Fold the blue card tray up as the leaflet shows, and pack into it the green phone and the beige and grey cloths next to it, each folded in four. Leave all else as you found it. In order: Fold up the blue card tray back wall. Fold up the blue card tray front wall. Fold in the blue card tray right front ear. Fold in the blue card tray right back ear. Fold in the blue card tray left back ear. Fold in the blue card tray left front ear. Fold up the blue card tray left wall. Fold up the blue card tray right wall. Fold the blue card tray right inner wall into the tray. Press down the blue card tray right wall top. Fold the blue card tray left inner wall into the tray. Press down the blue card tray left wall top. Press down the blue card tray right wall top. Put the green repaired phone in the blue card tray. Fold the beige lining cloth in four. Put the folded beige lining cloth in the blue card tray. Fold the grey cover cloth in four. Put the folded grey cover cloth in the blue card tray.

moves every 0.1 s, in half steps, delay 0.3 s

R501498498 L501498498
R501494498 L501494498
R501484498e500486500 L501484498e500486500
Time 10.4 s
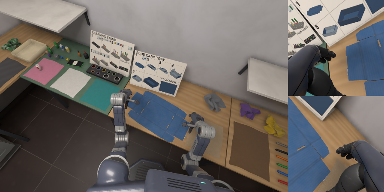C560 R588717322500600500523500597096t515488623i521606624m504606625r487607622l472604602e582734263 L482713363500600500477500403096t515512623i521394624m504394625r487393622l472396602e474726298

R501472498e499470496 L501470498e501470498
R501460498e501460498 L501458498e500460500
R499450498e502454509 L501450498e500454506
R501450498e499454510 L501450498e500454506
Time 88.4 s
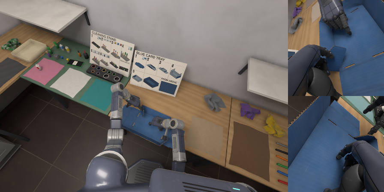C560 R532747324500600501414499550048t513504623i515590624m506543574r490540566l479539560e554706239 L492733357500600500403500525071t515512623i515395623m506457574r490459566l479461560e468696294

Rt498505500i500500499 L498500499i501504501
L492498500
L483498501
Ri500499500 L473498506
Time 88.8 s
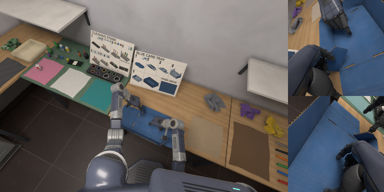C560 R532747324500600501414499550048t513504623i515590624m506543574r490540566l479539560e554706239 L492733357500600500403500525068t515512623i516403626m506457574r490459566l479461560e468696294

L470492508i500497499
Ri500499501 L482476505i499492498
L493464502t500499500
L493460502501498498500i499494499
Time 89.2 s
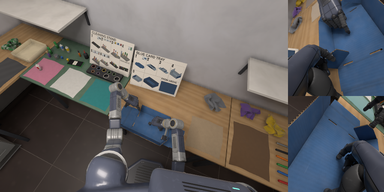C560 R532747324500600500414500550048t513504623i515590623m506543574r490540566l479539560e554706239 L488733358500600500403500525067t515512623i516404626m506457574r490459566l479461560e466695295

L489464488500494494500t500488502i500510501
L480478456496486484500t500484501i500515500
L473492425494482477500t500489502i500509502r500500499l500500499e483544430
Rt498506501 L468500405495480475500t500499500i500500499r499500500l500500499e466550406
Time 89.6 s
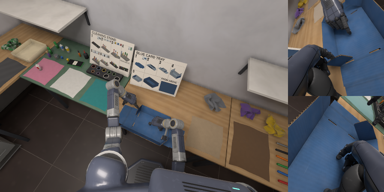C560 R532747324500600500414500550048t513504623i515589624m506543574r490540566l479539560e554706239 L485726359501600500403501525071t515511623i515396624m506457574r490460566l479461560e465694297

L470504397497478476500t500498499i500505495l499500500e468546392
Rt499507501 L477510403497478476500t500492493i500509490l500500501e489538392
L481514411499478477500t500488487i501513483e508530398
Rt499508500 L483522418501478477500t501488484i501509487r501500500l501500500e523526404
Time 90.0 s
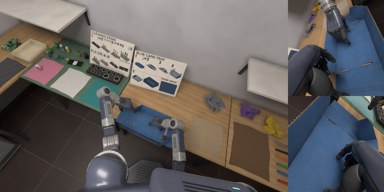C560 R532747324500600501414500550048t513503624i515589624m506543574r490540566l479539560e554706239 L479724341518598499402518510053t515500625i515407626m506457574r490460566l479461559e460705276

L486528429500478479500t500496491i501503493e533518418
L492536450499480481500t500497495i500500499
Rt499508500 L499544470499484483500t500492498i501507498m500500498r500500498l500500499
L505556489498492491500t500498497i500501499m501500500r499500500l500501500
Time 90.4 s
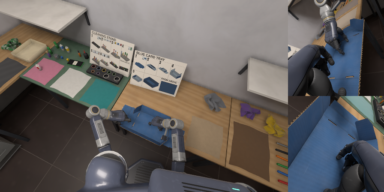C560 R532747324500600500414500550048t513504624i515589624m506543574r490540566l479539560e554706239 L475727322535594504407535493031t516486611i516423609m506457574r490460566l479461560e464710255

Rt499508500 L510556503t500501499l500500501
Rt499509500 L516534515t500502499m500500501r500500501l500500501
L520512525t500501500
L515496527500504500500
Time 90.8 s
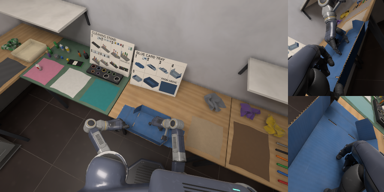C560 R532747324500600501414500550048t513504624i515589624m506543574r490540566l479539560e554706239 L476738317543590508412544484025t516481607i517425607m506457573r490460566l479461559e470711251

Rt499510500 L511486526500506500500
L511484524500508500500
L516486524500512500500
Rt499511500 L518488524502514501500
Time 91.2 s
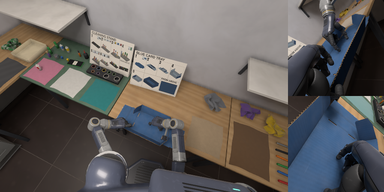C560 R532747324500600501414500550048t513504623i515590624m506543574r490540566l479539560e554706239 L479740322543590507411544486028t516483607i516423607m506457574r490460566l479461560e467711253

Ri500499501 L521488521502512501500
L526488518500514500500t499499499
Rt500511500 L529488515500514500500
Rt500511500 L533488508500514500500
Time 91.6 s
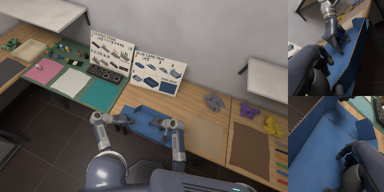C560 R532747324500600501414500550048t513504623i515590624m506543574r490540566l479539560e554706239 L483737327543590503410544494029t517484607i516423607m506457574r490460566l479461560e462709259

L535490500500514500500
L533492493500514500500
L532492491500514500500
Ri500499499 L529494486500514500500
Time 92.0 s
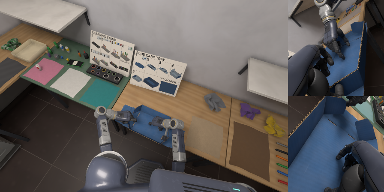C560 R532747324500600501413499550046t513506623i515589625m506543574r490540566l479539560e554706239 L488734329544590499410544503028t516483607i516423607m506457574r490460566l479461560e460708263

L529496481500512500500
L527498481501510498500
L522500482501510498500
Ri499499500 L516500482500508500500
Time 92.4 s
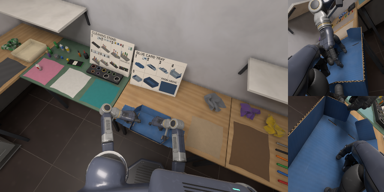C560 R532747324500600501413499550046t513506623i515589625m506543574r490540566l479539560e554706239 L495733327543590494411543512028t516483606i516423607m506457574r490460566l479461560e460708264

L511502484t500501500
Ri499498501 L509502490500502500500
L506502493
hold
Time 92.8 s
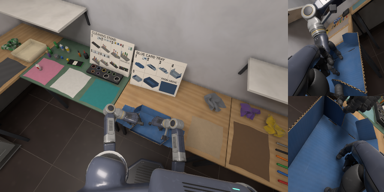C560 R532747324500600500413500550046t513506623i515590624m506543574r490540566l479539560e554706239 L500733323543590491412544519028t516483606i516423607m506457574r490460566l479461560e462709262

hold
L496500505t501500500e489498503
R502518499 L491500510500498500500
L478500518500492500500
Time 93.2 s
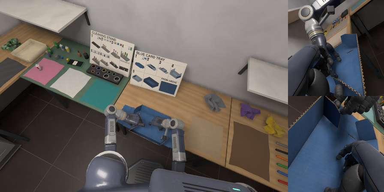C560 R532747324500600501413500550045t513507623i515589624m506543574r490540566l479539560e554706239 L501733322543590491412544520029t515483607i516423607m506457574r490460566l479461560e462709262

R503520497i500499500 L468500524500486500500
L463500520500484500500
R503522497 L462502514500484500500
Ri500498500 L469502512500486500500
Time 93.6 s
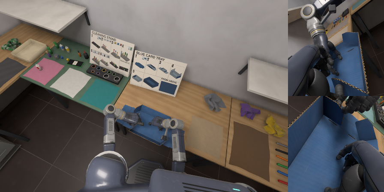C560 R532747324500600501413499550045t513507623i515589624m506543574r490540566l479539560e554706239 L497733325543590492412544516029t516483607i516423607m506457574r490460566l479461560e460708263

R502524499 L474502509500492500500
L466500510501492498500
L456500516499488498500
L444502519499484498500
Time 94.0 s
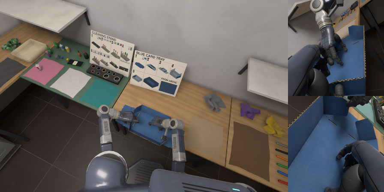C560 R532747324500600501413500550045t513507623i515590624m506543574r490540566l479539560e554706239 L490733328544590497410544506029t516483607i516423607m506457574r490460566l479461560e459708263

L438504519501482498500
L438506519501482498500
L441510516501482498500
L442518512500488500500
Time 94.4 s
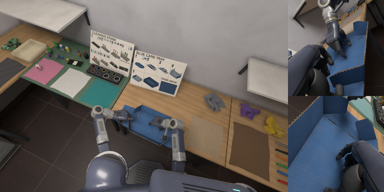C560 R532747324500600501413500550045t513506623i515589624m506543574r490540566l479539560e554706239 L481733331546589500411546499029t516483607i516423607m506457574r490460566l479461560e457708264

L443530508499492502500
L449544503499494502500
L458554500500494500500
L479562502
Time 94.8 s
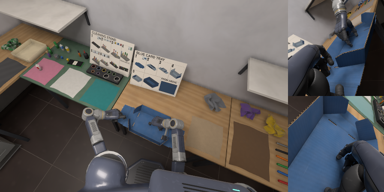C560 R532747324500600501413500550045t513506623i515589624m506543574r490540566l479539560e554706239 L467736334547588506413547488029t516483607i516423607m506457574r490460566l479461560e453706265

L501564504499498502500
Ri500499501 L520540510
L531512514e505502497
L535500515
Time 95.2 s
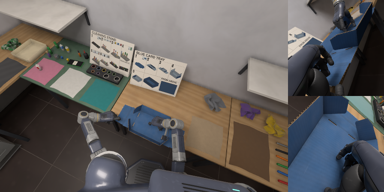C560 R532747324500600501413500550045t513506623i515589624m506543574r490540566l479539560e554706239 L458748335547588508413548485029t516483607i516423607m506457574r490460566l479461560e449704268

L530498511
L519498508
hold
hold
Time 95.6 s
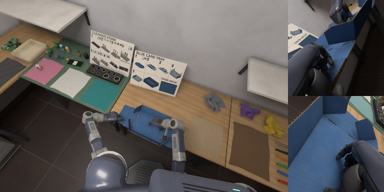C560 R532747325500600501413499550045t513506623i515589625m506543574r490540566l479539560e554706239 L465753338546589508413547484029t516483607i516423607m506457574r490460566l479461560e451705268

Ri499500500
hold
L501500502
L502498507
L502490507
Ri500500499 L501480502
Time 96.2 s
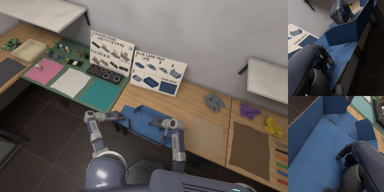C560 R532747324500600501413499550045t513506623i515589624m506543574r490540566l479539560e554706239 L466752338546588508413547484029t516483607i516423607m506457574r490460566l479461560e451705268

L503474503500504500500
Ri500501500 L506472508500508500500
L509472511501514498500t499500500
L510470509501518496500
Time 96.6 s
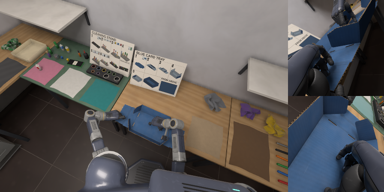C560 R532747324500600501413500550045t513506623i515589624m506543574r490540566l479539560e554706239 L466749339546588508413547484029t517483607i516423607m506457574r490460566l479461560e451704269

L513466506500520494500
L515462505498520491500
L518460503499522489500
L520460502500522492500t500499499
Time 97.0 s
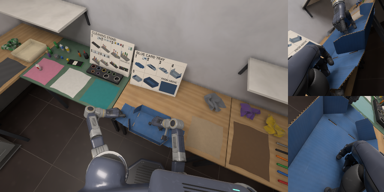C560 R532747324500600501413500550045t513506623i515589624m506543574r490540566l479539560e554706239 L468744341548588504413548493029t516484607i516423607m506457574r490460566l479461560e449702273

L521462498500522492500
L522466496498520491500
L522470496498514493500t499499500e493490510
L521474494497510495500e487494500
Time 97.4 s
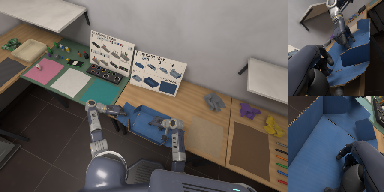C560 R532747325500600501413500550045t513506623i515589624m506543574r490540566l479539560e554706239 L472734341554584495416554509029t516484607i516423607m506457574r490460566l479461560e447698280

L517480493499506498500e490498497
L514486494501504498500e495500494
L509492497
hold
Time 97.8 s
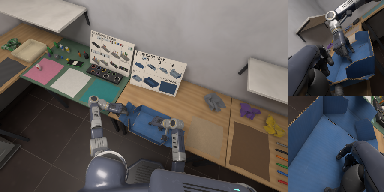C560 R532747325500600501413500550045t513506623i515589624m506543574r490540566l479539560e554706239 L476728339557581488420558517028t516483607i516423607m506457574r490460566l479461560e445697282

Lt500500499
hold
hold
hold
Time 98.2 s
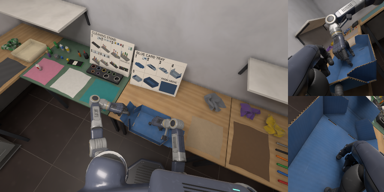C560 R532747325500600501413500550045t513506623i515589624m506543574r490540566l479539560e554706239 L478726339558581487421559518028t516483606i516423607m506457574r490460566l479461560e445697281

Lt500501501i500499502m500500501
Lt502504508i500493511m500499512r500501505
Lt500513515i501483516m499489532r499499525l501503513
Lt499522516i502478514m498460547r496473550l499491537
Lt497523509i504483507m498441538r497442549l494459547
Lt499515502i502493501m499448518r498441529l492437530
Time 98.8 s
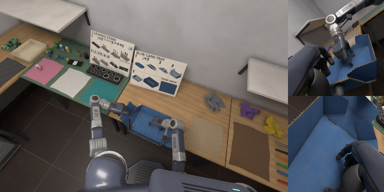C560 R532747325500600501413500550045t513506623i515589624m506543574r490540566l479539560e554706239 L478726339558581487421559518039t517488614i516414619m506456588r490462574l479462563e445697281

Ri499501501 Lt502506499i503496499m500474503r500458506
Lt502503499m500490499r501484498l499473495
Lt501502499r500492499l500490495
Ri499501500 Lr500496499l500494497
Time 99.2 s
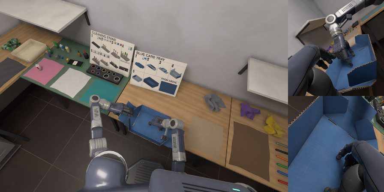C560 R532747325500600501413500550045t513506623i515589624m506543574r490540566l479539560e554706239 L478726339557581487421559518096t514511623i519399626m504399626r487406623l472414609e445697281

R503524497 L504502499499498498500
L510506501499492496500
L520512502499484489500t500499500
L533516502497474482500t500498501
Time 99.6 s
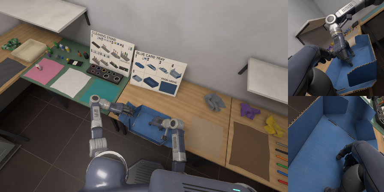C560 R532747324500600501413499550045t513506623i515589625m506543574r490540566l479539560e554706239 L478726338558580487421560517096t515514622i521396625m504394625r487393622l472397603e445697281

L540518499497474482500t500497501
L542516492498480485500t501496501
Ri500501499 L539514489499486489500t501496501
L531510493500492494500
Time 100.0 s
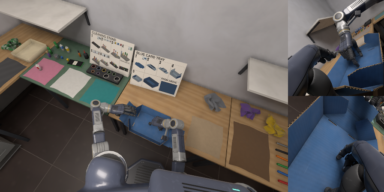C560 R532747324500600501413499550045t513506623i515589625m506543574r490540566l479539560e554706239 L483728339567574495426567505096t515514622i521396625m504394625r487393621l472396602e448701276

L522500496t501498500
L518492497
L520488498501498502500t500498500
Ri500500501 L521488498500498506500
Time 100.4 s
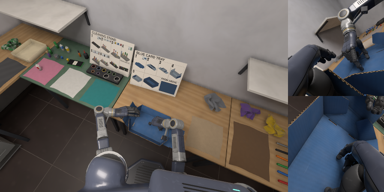C560 R532747324500600500413500550045t513507623i515590623m506543574r490540566l479539560e554706239 L491730337572570501430572499096t516510623i521396625m504394625r487393621l472396602e455706269

L524488497500500508500t499497501
L526490497500500508500
L524494497500500508500
L523496494500500508500
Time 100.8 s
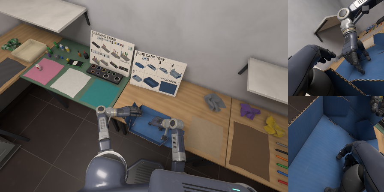C560 R532747324500600501413500550045t513506623i515589624m506543574r490540566l479539560e554706239 L495728337569572501428569498096t516511622i521396625m504394625r487393621l472396602e457707267

L521498494500500508500t500495501
L516500494500500506500
L512500495
Rt501509500 L509500497t500497500
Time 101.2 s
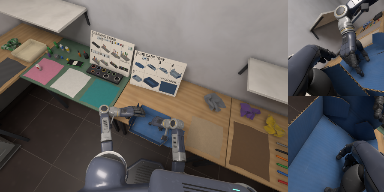C560 R532747324500600501414500550045t513506623i515589624m506543574r490540566l479539560e554706239 L499727336564576501424565498096t515512622i521396625m504394625r487393621l472396602e459708265

L507500498
Lt500496501
L504500499
hold
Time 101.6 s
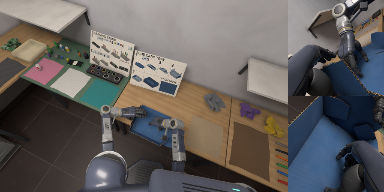C560 R532747324500600501413500550045t513506623i515589624m506543574r490540566l479539560e554706239 L501727335563578501422563498096t515511622i521396625m504394625r487393621l472396602e460708264

Lt501495502
Lt502494502
Lt502495501
Rt500509501
Lt502496501
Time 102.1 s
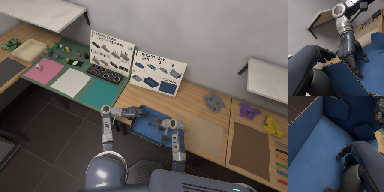C560 R532747324500600501413499550045t513506623i515590624m506543574r490540566l479539560e554706239 L501727335563578501422563498096t514513622i521396625m504394625r487393621l472396602e460708264

hold
L502500501500500500500t502497501
hold
hold
